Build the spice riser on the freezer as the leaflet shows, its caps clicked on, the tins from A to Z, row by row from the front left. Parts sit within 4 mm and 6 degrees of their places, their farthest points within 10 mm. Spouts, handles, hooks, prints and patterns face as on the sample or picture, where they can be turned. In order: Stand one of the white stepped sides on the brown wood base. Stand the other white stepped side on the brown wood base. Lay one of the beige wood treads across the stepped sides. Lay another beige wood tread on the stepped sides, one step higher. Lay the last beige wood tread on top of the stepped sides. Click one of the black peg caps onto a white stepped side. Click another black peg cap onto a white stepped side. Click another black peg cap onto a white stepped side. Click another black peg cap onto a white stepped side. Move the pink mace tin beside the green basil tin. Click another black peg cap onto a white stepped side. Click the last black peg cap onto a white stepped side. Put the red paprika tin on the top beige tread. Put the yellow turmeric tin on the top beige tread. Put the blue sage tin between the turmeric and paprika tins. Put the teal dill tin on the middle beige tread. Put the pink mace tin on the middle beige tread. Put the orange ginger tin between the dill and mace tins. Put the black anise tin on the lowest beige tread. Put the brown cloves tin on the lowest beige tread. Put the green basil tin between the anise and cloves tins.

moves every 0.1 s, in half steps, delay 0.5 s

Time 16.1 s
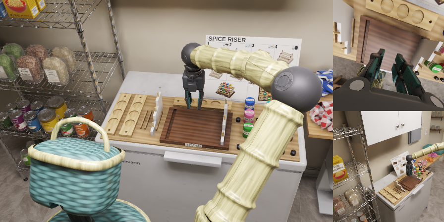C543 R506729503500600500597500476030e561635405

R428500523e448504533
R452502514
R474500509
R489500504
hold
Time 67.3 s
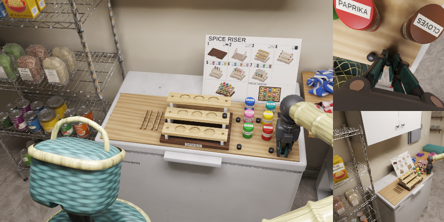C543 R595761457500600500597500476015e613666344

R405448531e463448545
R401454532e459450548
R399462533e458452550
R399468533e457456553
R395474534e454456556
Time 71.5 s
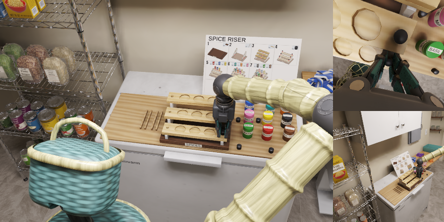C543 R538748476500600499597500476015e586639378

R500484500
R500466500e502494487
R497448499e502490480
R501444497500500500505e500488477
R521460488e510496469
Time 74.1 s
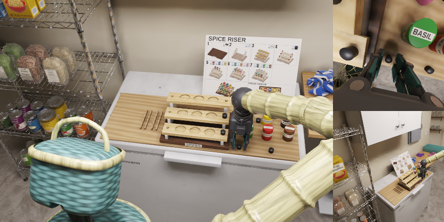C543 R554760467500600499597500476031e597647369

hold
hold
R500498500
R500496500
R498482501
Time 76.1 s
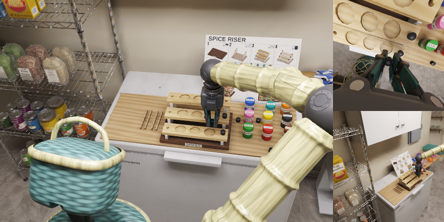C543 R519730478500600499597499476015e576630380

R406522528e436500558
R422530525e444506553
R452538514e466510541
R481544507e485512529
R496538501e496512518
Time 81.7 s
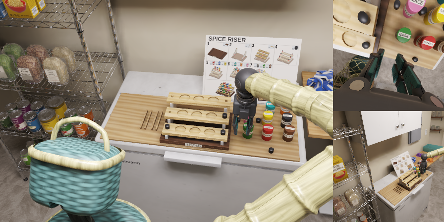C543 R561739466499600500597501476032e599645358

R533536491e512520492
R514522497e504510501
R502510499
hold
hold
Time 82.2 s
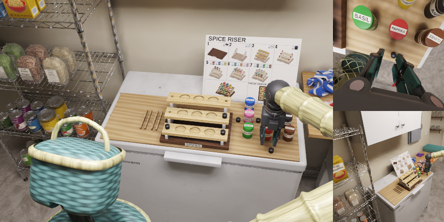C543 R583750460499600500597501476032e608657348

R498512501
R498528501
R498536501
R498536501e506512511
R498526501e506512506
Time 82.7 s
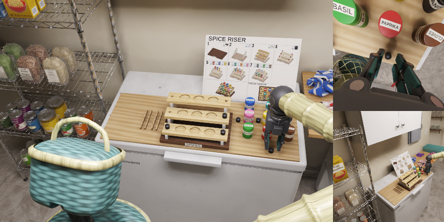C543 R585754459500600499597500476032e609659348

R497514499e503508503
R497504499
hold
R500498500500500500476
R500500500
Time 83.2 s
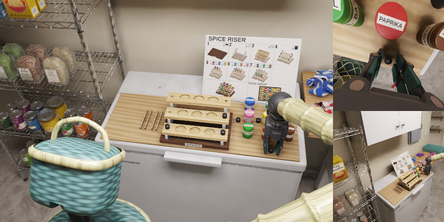C543 R585762460500600499597500476032e610661350

hold
hold
R498496501
R498482501
R498464501
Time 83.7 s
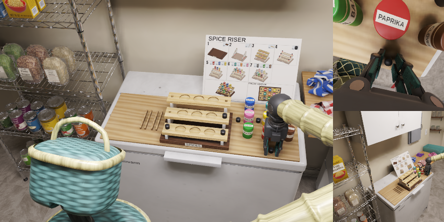C543 R585763459500600499597500476016e610661350

R490438501e492480488
R479418507e487472492
R460414518e475458508
R440422527e465450527
R423434535e459448540
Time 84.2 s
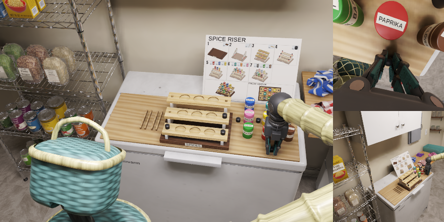C543 R585757460500600499597500476015e609660350

R414446538e457452547
R410456540e454454552
R406464541e451458555
R404470542e450462557
R403474544e449464560
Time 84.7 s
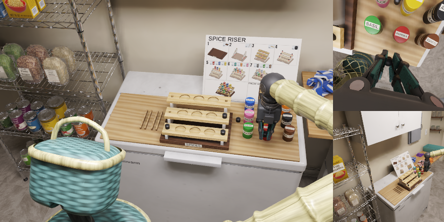C543 R573738465500600499597499476015e602648353

R405478543e447466561
R403482544e443470562
R403486544e443476562
R403488544e441478561
R401492545e439482561
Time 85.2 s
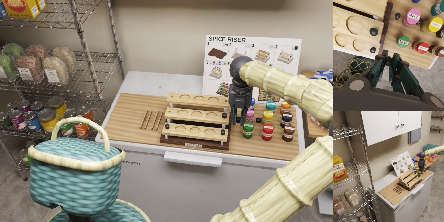C543 R545728478500600499597499476015e588637369

R401496543e437484562
R403498544e436488560
R403500544e434492561
R403504544e432496561
R405508543e434500559
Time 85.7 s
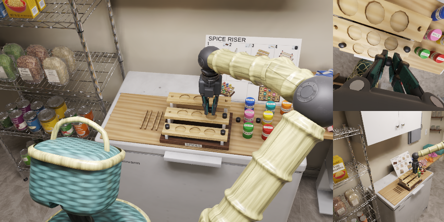C543 R521725488500600499597499476015e571629386

R418514537e442504554
R436520529e454508544
R465532516e474510530
R486540507e492512520
R498534501e500510513
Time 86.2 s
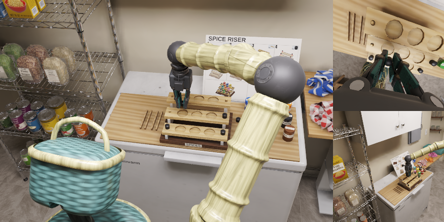C543 R495726500500600499597499476015e552627403

R500522500e501506508
R500510500e501504504
R500504500
hold
hold
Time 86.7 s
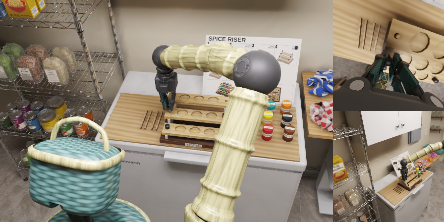C543 R486734505500600500597500476015e545630411

hold
R502506499
R504512499
R502514499
R500514500
R499514498
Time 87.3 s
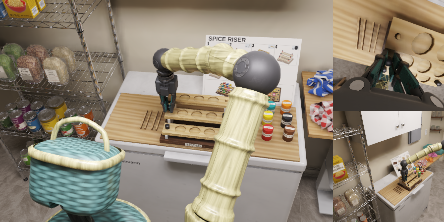C543 R486735505500600500597500476015e545630412

R500518500
R500518500
R500524500
R500532500
R502536499e503514514
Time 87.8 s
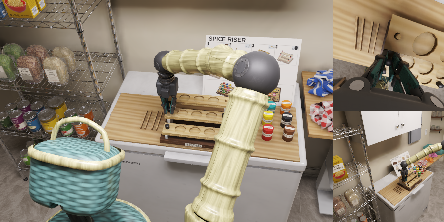C543 R486739505500600500597500476015e546631413

R502536499e504514511
Re500514513
hold
hold
R502522499
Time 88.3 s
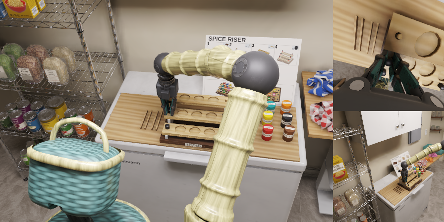C543 R486740505500600501597500476015e545631413

R502508499
R502504499
R500502500499500498511
R500502500
hold
hold
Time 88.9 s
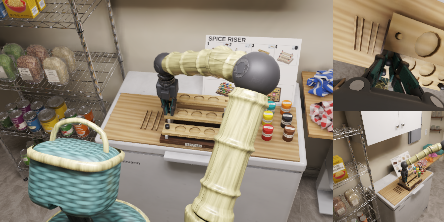C543 R486740505500600500597500476015e546632413

R500498500
R499482498
R499464498
R499448498e507490483
R503442501500498500530
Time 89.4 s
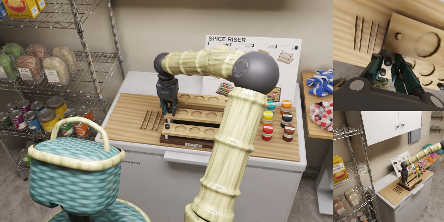C543 R486740505500600500597500476026e545631413

R522448501500488500500
R542458498500476500500
R559470499500468500500
R570476499498464501500e561522481
R572482500498462501500e565526480
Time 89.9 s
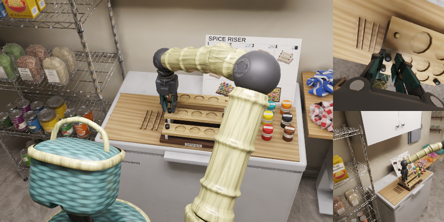C543 R486731504501600500597499476026e546629410

R572484500500462500500e560526479
R571486499500462500500e554526479
R571488497499462498500e552526478
R571492499499460498500
R571492499500460500500
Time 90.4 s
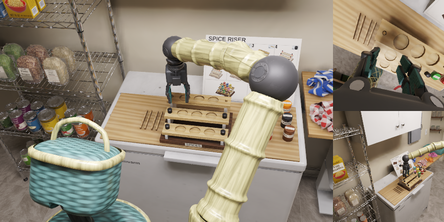C543 R502721504500600499600500505056e560632404

R571494499500462500500
R571496499502462499500e546530480
R570500499500462500500e545532482
R571502499499462498500e540532482
R571506499499462498500e538532483
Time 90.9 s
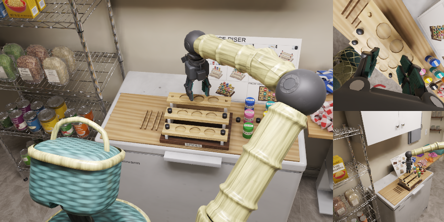C543 R520719504500600499593500538056e574640398

R570508499500462500500
R571512499500462500500
R571516499500460500500
R571524499501460497500e535538486
R570534499501462497500
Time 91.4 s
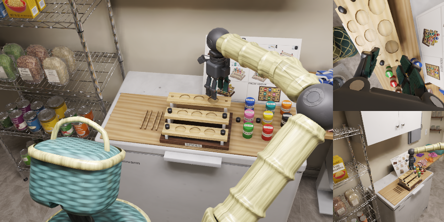C543 R540718503500600500573500568056e586648392

R567554498500464500500
R561568498500468500500
R540574499500478500500
R519568500502490499500e516532503
R504550501501496497500e510524505
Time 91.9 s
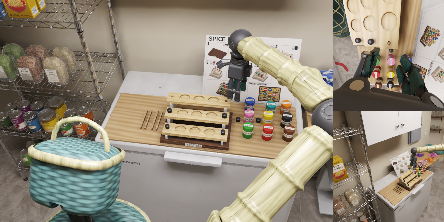C543 R561725503500600500540500591056e595658388

R499528498
R497510499500500500500
hold
hold
hold
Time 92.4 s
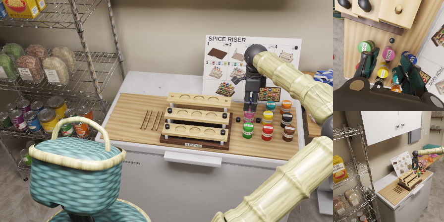C543 R571742503500600500524500597056e601667388

hold
hold
hold
R498498501
hold
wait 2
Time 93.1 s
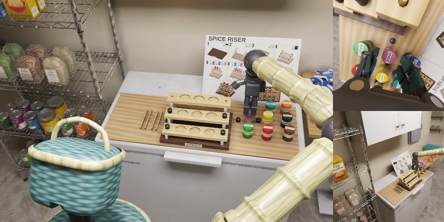C543 R571744503500600500524500597056e601667388

R498514501
R498528501499500498500
R498536501
R497534499
R499524498
R499514498
hold
R498502501
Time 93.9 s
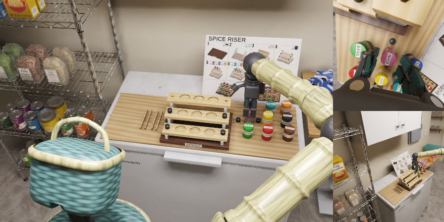C543 R570750503501600500524500597056e601668389

R498500501500502500480
hold
R499498498500500500500
hold
R500496500
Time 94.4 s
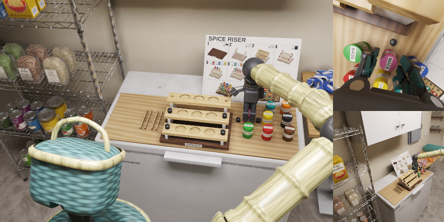C543 R570753503501600500524500597056e601669390

R498482501
R497462499e500494494
R496436495e500486487
R496418489e497474480
R489416462e506474462
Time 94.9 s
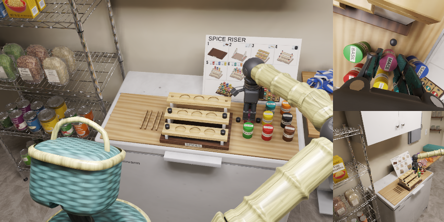C543 R571752503501600500524500597039e601669390

R480430431e520484440
R477454409
R474478401
R472502400e536520426
R472522402e536534433
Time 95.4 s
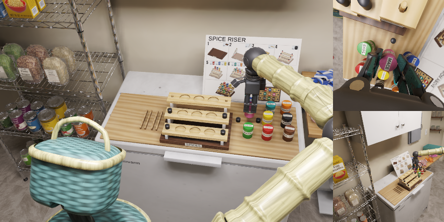C543 R569736499501600500524500597039e601665384

R480546422
R487564450
R492572475
R497568491
R499548498
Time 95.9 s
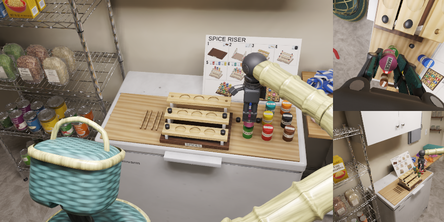C543 R562733472501600501524499597039e611668364

R497528499e506514504
R497510499
hold
R498500501
hold
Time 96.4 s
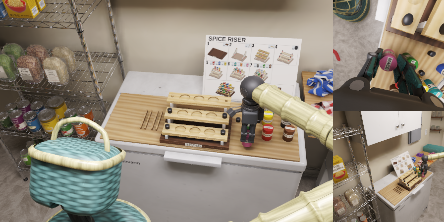C543 R561749467501600499524500597039e614674361

hold
hold
R500500500
R500504500
R500506500
R497508499
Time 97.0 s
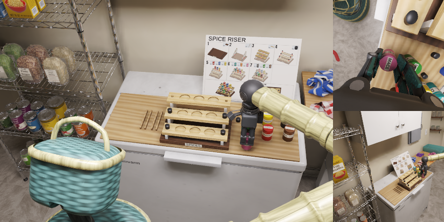C543 R561750467501600500524500597039e614675361

R497508499
R498508501
R500504500
R500502500
hold
hold
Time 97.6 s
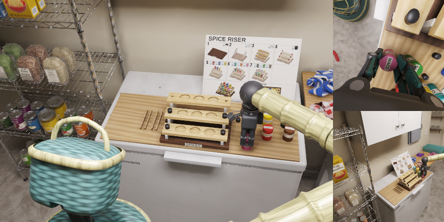C543 R561752467501600500524500597039e615676361

R500502500500500500512
hold
R498500501
hold
R497488499
R499474498
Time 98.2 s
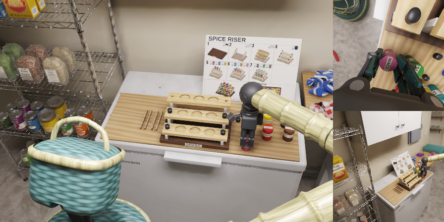C543 R561753467501600499524500597052e615676361

R501458502
R501446508
R510446528500506500500e486478515
R525456559500512500500e479474537
R535474583500516500479e471472557
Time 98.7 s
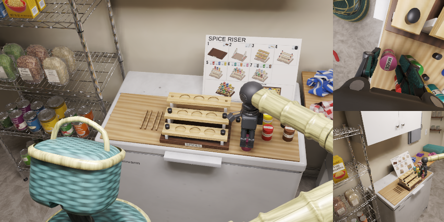C543 R561751467501600500524500597052e614675361

R539488594500518500500e468478568
R542498598500520500500e466482573
R543508599502520499500e465488576
R539520588501518497500e469498570
R531534570501514497500
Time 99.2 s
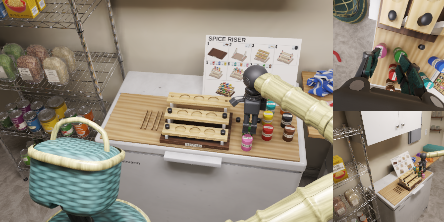C543 R567739481500600499533501594042e610669367

R519546544502508499500
R508556518502504499500
R501552502
R499536498
R497520499
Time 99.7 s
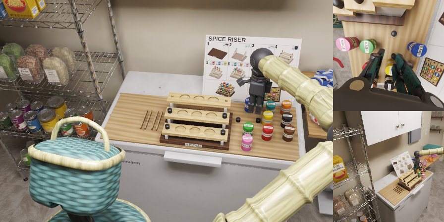C543 R577742502500600498547501588031e601667386

hold
hold
hold
R500514500e506514500
R500528500
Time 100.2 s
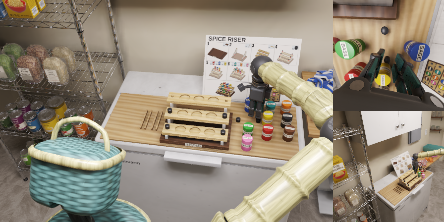C543 R578754504501600499548500588031e601670390

R499536498
R497534499502500499500
R497526499
R500514500
hold
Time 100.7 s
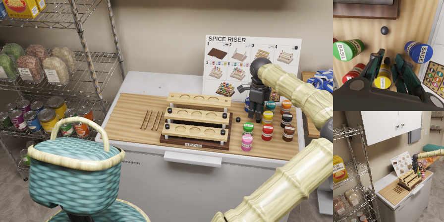C543 R578758504501600499548500588031e602672390

hold
R497498499500500500477
hold
hold
hold
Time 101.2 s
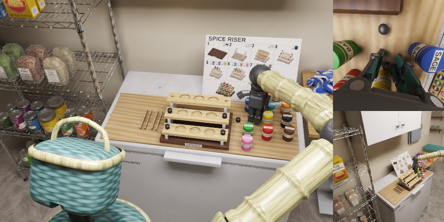C543 R578763504501600500548500588031e602673391

hold
hold
R500496500
R500482500
R498464501
R497438499e497482491
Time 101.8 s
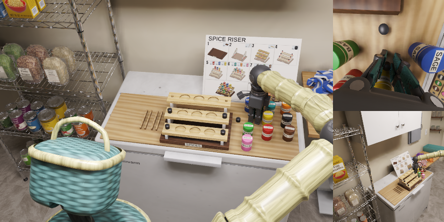C543 R578763504501600500548500588018e602673391

R497416499e495476487
R494400500500502500500e490468489
R484398503500504500500e484462495
R463404509497508499500e474458505
R441416512497514499500e465456516
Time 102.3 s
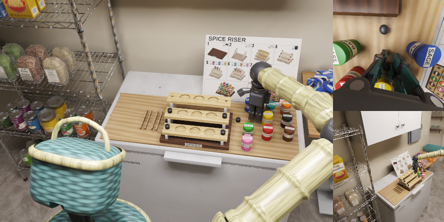C543 R578753504501600500548500588018e602671389

R423432516499518498500e460456524
R411444518500522500500e457458528
R405456518500524500500e454460531
R401468519500524500500e450464534
R400476522501524502500e449466537
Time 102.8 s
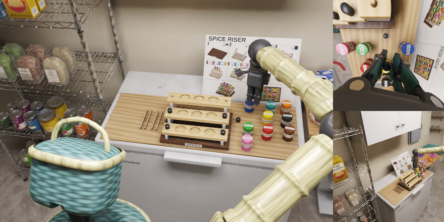C543 R571730506501600500554500584018e597661389

R400480522501526502500e445468538
R397486521500526500500e444470539
R395490520500526500500e440474540
R395494521500526500500e438476541
R397500521501526502500e438478541
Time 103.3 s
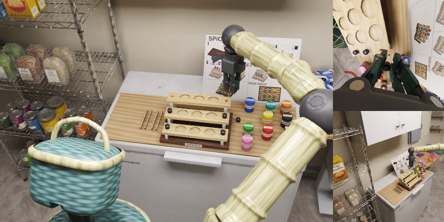C543 R543718512501600500572500569018e583650398

R397504521501526502500e435480539
R397508521500524500500e433484540
R399516520500524500500e433488540
R405522520500524500500e437494539
R423530516501520502500
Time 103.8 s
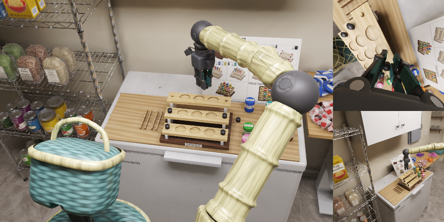C543 R518717517501600499586499551018e567643409

R444534511503514501500
R472528505
R490520501
R497512499
hold
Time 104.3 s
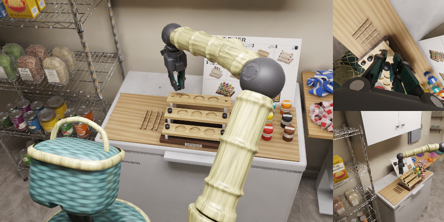C543 R492722522501600499595499531018e549640420

R500500500500502500500
hold
hold
hold
hold
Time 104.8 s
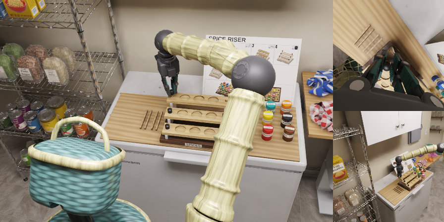C543 R488727523501600500596499528018e546641422

hold
R501500497
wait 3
R500506500
R500512500498500501500
R500514500
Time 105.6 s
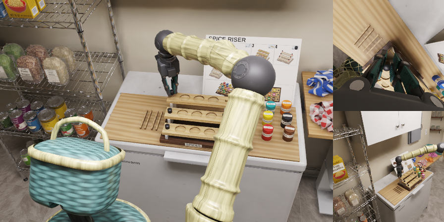C543 R489727523501600500596500527018e547640422

R499514503
R498514501
R499516498
R499518498
R500524500e506512506
R500530500
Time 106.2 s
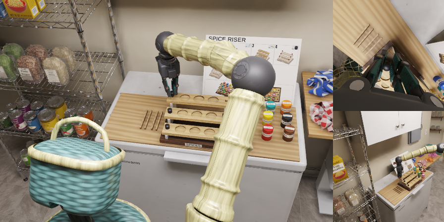C543 R489730523500600499596500527018e546642423

R500536500
hold
hold
R502520499
R502508499
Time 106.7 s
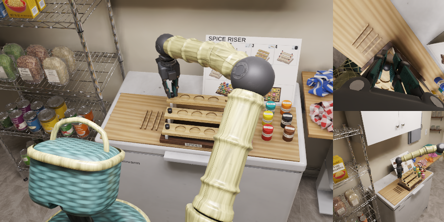C543 R489731523500600499596500527018e547643424

R500504500
R500502500502500499511
hold
hold
hold
